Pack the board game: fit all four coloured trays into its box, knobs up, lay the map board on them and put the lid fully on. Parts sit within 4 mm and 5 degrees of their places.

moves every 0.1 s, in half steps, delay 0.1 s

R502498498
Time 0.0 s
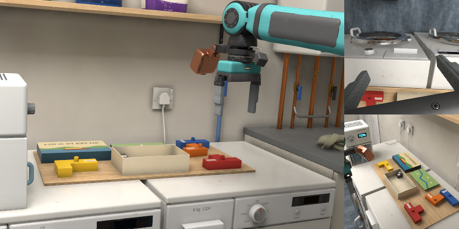C510 R542548523500600500421500438110

B504498500
B516494500
B531489500
B545485500
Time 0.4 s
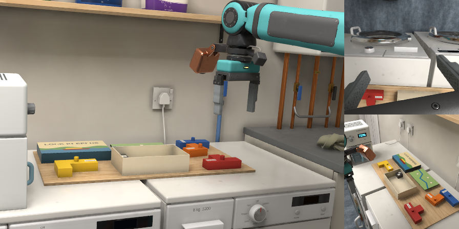C510 R541547526500600500421500438110

B553482499
B555480499
B551481499
B542485500
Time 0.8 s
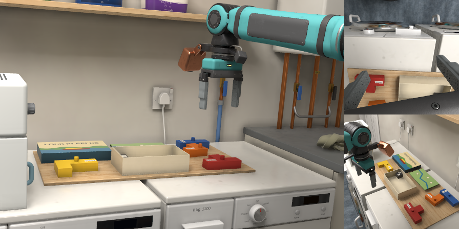C510 R533548549500600500421500438110

B529490500
B514495500
hold
hold
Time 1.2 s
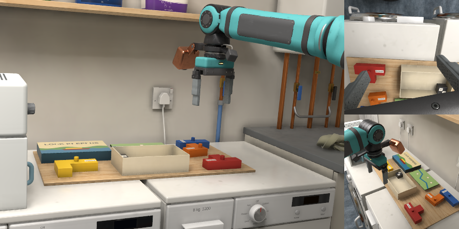C510 R530548559500600500421500439110

hold
hold
hold
hold
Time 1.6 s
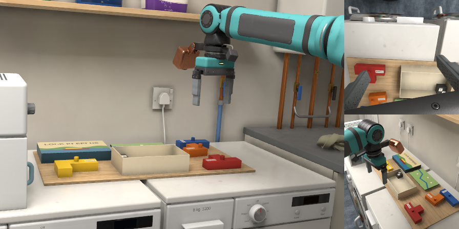C510 R530548559500600500421500439110

hold
R504502504500494500500
R508510513500488500500
R513522529500476500500
R519534542500464500460
R525550561500448500460
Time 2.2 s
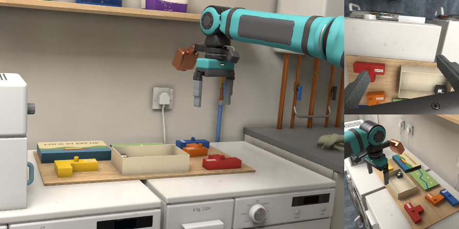C510 R531549561500600500425500434110

R531564577500434500460
R539574590500424500460
R541580596502418500500
R542584598502414500500
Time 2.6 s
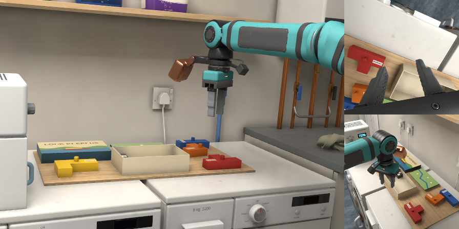C510 R536559572500600499452500412036

R542586598502414500500
R539586594500418500500
R539584588500424500500
R533576575500434500500
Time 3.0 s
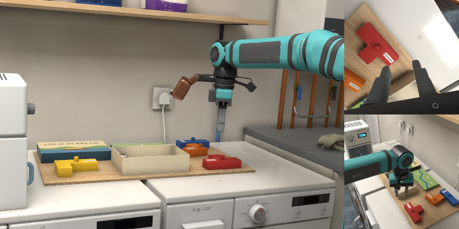C510 R543573589500600500499500400036

R525564559500448500500
R517548538502464500500
R511534523502478500500
R505520509
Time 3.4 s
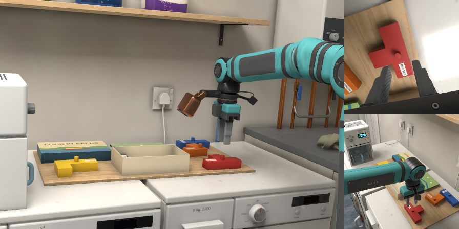C510 R547585600500600499532500405036

R502508502500496500500
hold
hold
hold
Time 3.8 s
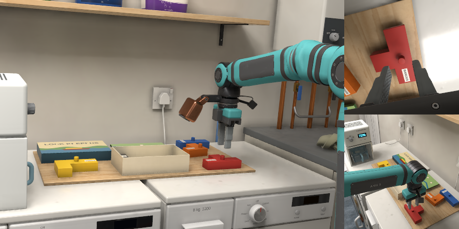C510 R548588602500600500536500407036

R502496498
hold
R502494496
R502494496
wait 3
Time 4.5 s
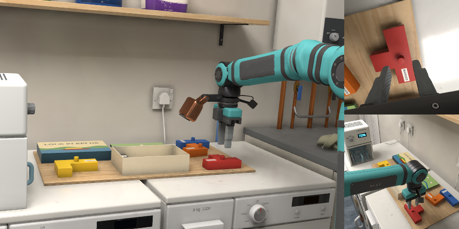C510 R548588602500600500536500407036

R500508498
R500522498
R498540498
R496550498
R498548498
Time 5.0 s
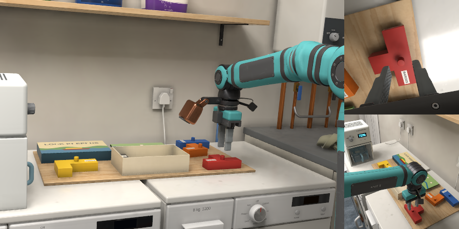C510 R548591602500600500536500407036

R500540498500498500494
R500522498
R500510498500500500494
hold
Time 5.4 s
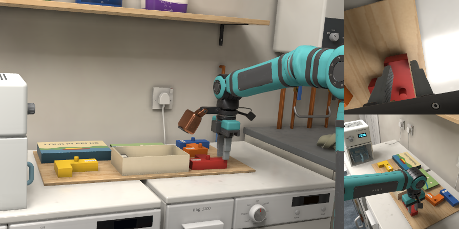C510 R548598602500600500537500407030

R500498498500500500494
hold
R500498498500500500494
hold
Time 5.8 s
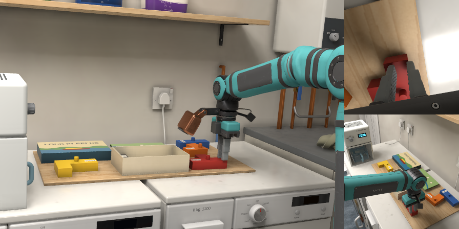C510 R548599602500600500537500407018

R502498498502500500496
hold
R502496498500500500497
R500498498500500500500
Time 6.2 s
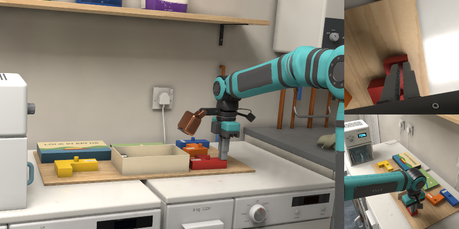C510 R548599602500600500537500407007

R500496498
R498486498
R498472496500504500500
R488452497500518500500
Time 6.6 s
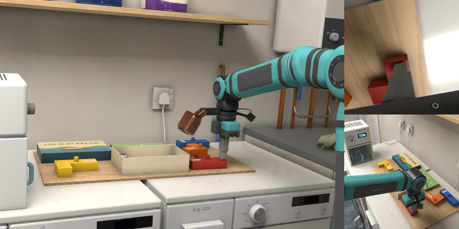C510 R548599602500600500537500407000

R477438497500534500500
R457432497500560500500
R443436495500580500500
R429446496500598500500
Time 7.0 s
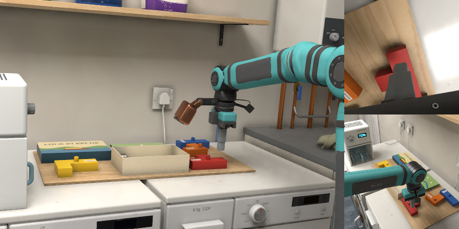C510 R544590601500600500521500402000

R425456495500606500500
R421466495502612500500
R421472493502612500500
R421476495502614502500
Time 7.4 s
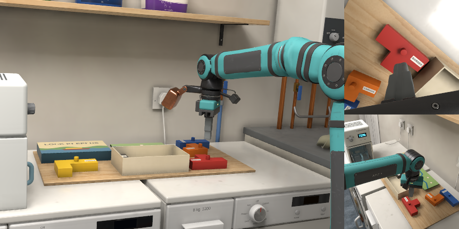C510 R532582601501600499463500407000

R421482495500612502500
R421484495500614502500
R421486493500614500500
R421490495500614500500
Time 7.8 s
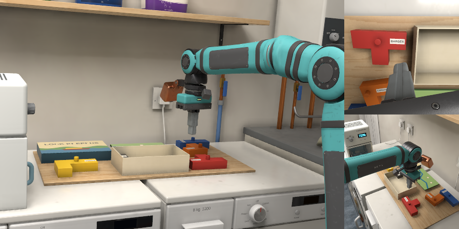C510 R519579601500600500414500449000

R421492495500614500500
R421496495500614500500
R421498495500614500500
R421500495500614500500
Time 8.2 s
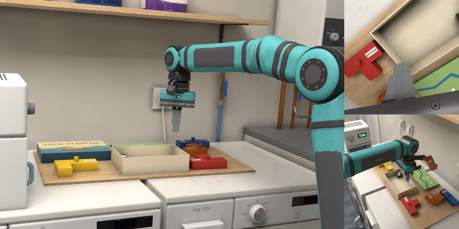C510 R505578600500600500401500513000

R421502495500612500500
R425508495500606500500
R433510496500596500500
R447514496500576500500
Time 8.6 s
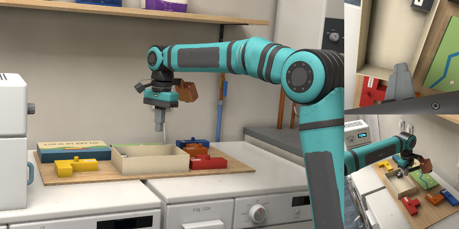C510 R492578600500600500429500571000

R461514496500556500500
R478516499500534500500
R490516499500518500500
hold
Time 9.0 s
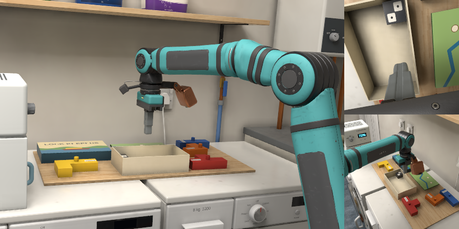C510 R484581599500600500460500592000

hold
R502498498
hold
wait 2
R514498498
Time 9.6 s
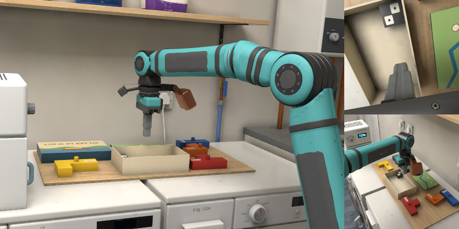C510 R484583599500600500463500593000

R532500498500500502536
R564502498500502502500
R597504499
R625506499500502500500
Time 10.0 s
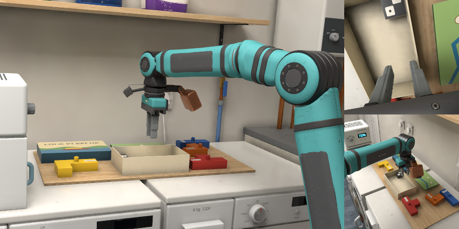C510 R490584599500600500464500593036

R643508497500502500500
R651514498500504500500
R651518498
R641522498
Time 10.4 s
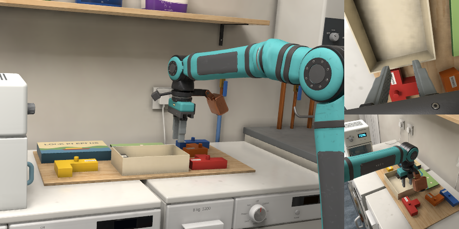C510 R513586599499600500465500594036

R625524499502502498500
R593526499
R562524499
R530516498
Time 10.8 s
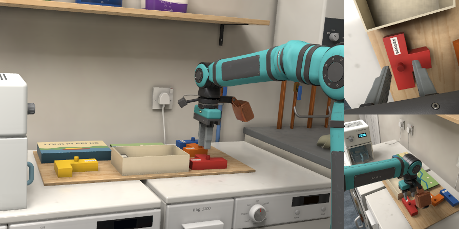C510 R533590599499600500466500594036

hold
hold
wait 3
R500500498
hold
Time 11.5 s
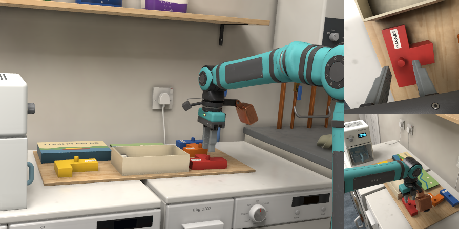C510 R535592599500600500466500594036

hold
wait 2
R500504498
R500514496
R500526496
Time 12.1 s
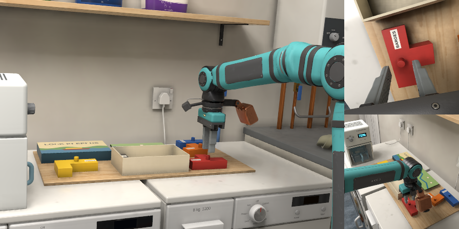C510 R535592599500600500466500594036

R502532498
R502530498
R502526498500500500494
hold
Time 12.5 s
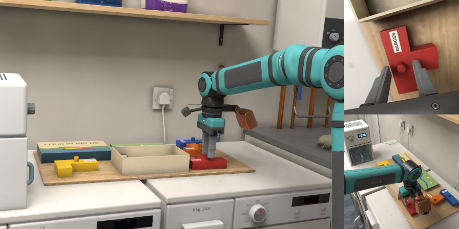C510 R535597599500600500466500594036

R500506498500500500494
hold
R500498498500500500494
hold
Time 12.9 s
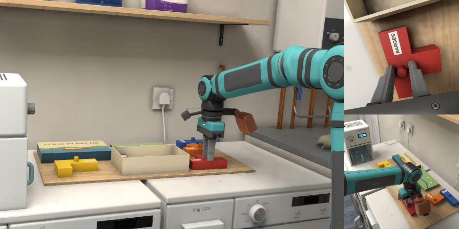C510 R535599599500600500466500594024

R500496500500500500494
hold
R502496498500500500495
hold
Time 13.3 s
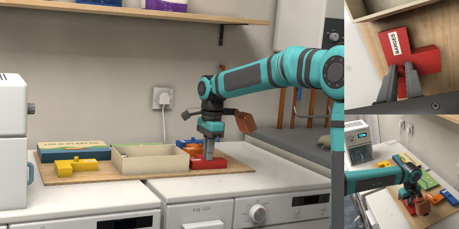C510 R535599599500600500466500594013

hold
R500486498
R500468498
R500438498
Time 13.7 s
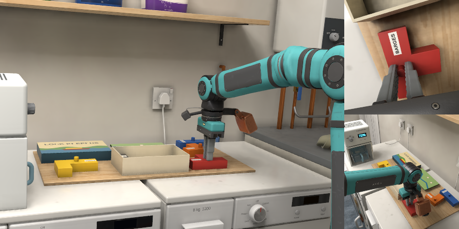C510 R535599599500600500466500594013

R498410498500498500500
R488398497500478500500
R474400499500452500500
R456424499500418500500
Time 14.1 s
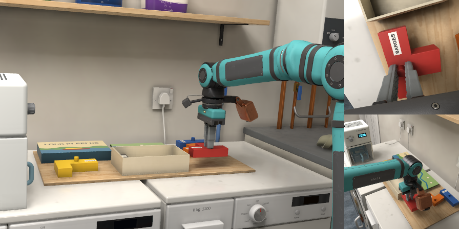C510 R535587599500600500464500593013

R441448499500396500500
R433470498500382500500
R429480498500378502500
R431488498500376502500
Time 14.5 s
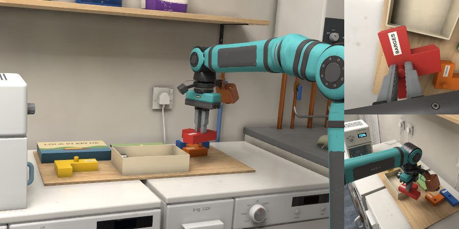C510 R526577599500600500421501561013

R431492498500376502500
R431496498500376502500
R429498498500376502500
R429502498500376502500
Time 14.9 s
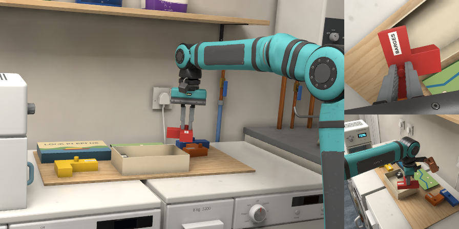C510 R514575599500600500400500494013

R431500498500374502500
R431504498500374502500
R432506500500376502500
R432508500500376502500
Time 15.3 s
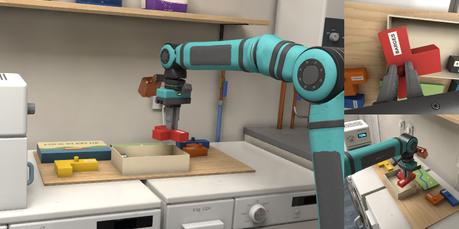C510 R502576599500600500430500429013

R434512500500378500500
R437512497500386500500
R443516499500398500500
R456518499500418500500
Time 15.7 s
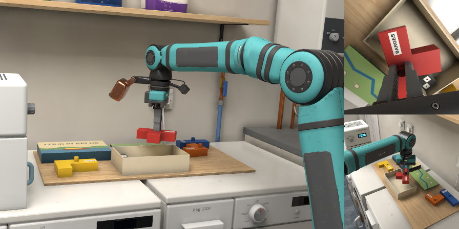C510 R491578599500600500493500400013

R466518500500438500500
R482518498500462500500
R492516499
R498510498
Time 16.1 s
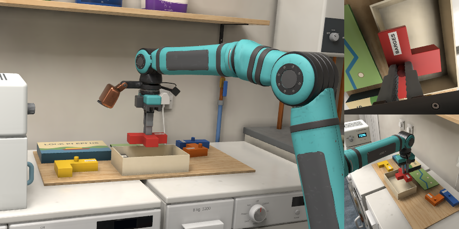C510 R484582600500600500534500406013

hold
hold
hold
hold
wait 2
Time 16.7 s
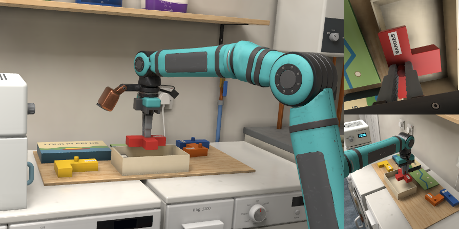C510 R484583599500600500536500407013

R504496500500498500500
hold
hold
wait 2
R502506498498500502500
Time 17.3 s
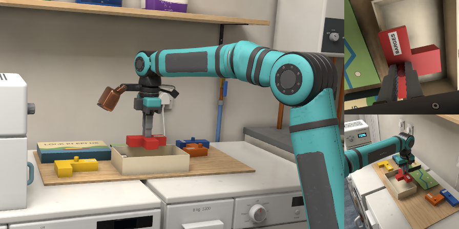C510 R484583600500600500537500407013

R502518498
R502536498
R502548500
R502554500
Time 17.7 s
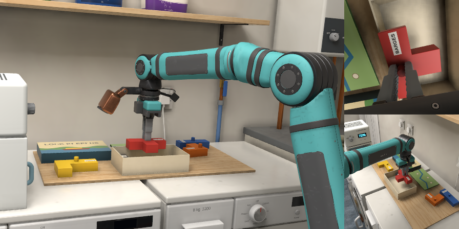C510 R484587599499600499537500407013

R502552500
R502546498
R502536498
R502522498
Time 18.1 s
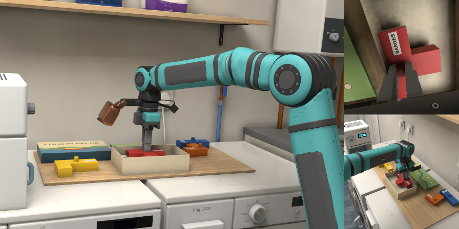C510 R484596600499600499537500407013

R502510498
hold
hold
R502498500500500500510
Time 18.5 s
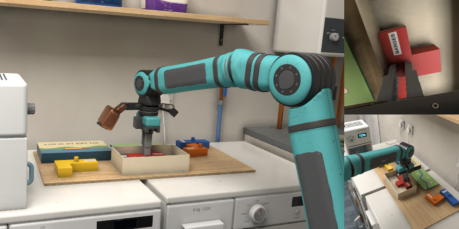C510 R484598599500600500537500407013

R502496500500500500506
hold
R502494498
R502484498
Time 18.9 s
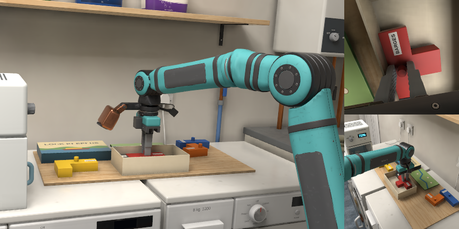C510 R484598600500600500537500407019

R502468498
R502438502
R507418509500500500517
R531430543
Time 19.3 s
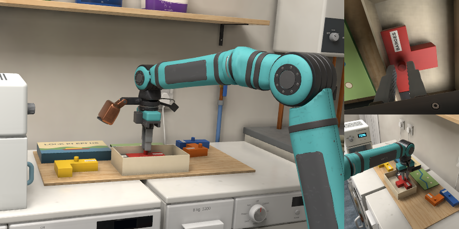C510 R484592600500600500537500407019

R556460580
R578488612
R585500623
R587502623
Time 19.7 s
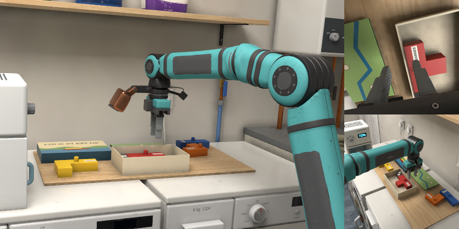C510 R493586613500600499537499407036

R585502623
R585504623
R585504623
R585508623
